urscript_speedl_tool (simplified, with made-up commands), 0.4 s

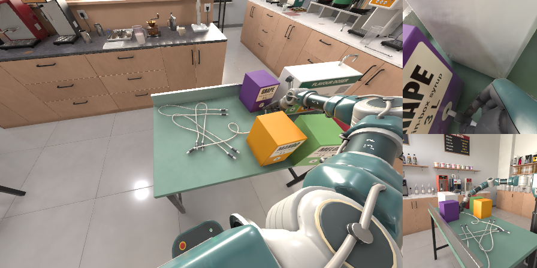R 389 557 615, -61 70 37, 79 51 34, 2, tips 16 35 124, 16 59 125, 6 45 62, -10 43 56, -22 42 51. Base. Camera 611, 0 80 61, 100 0 0

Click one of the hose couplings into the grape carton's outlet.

speedl(in_tool([0.011, 0.001, 0.006, 0.00, 0.00, 0.00]), a=5)
rq_move(254)
set_thumb([0.000, 0.000, 0.000])
set_index([0.000, 0.000, 0.000])
set_middle([0.000, 0.000, 0.000])
set_ring([0.000, 0.000, 0.000])
set_little([0.000, 0.000, 0.000])
set_base([0.000, 0.000, 0.000])
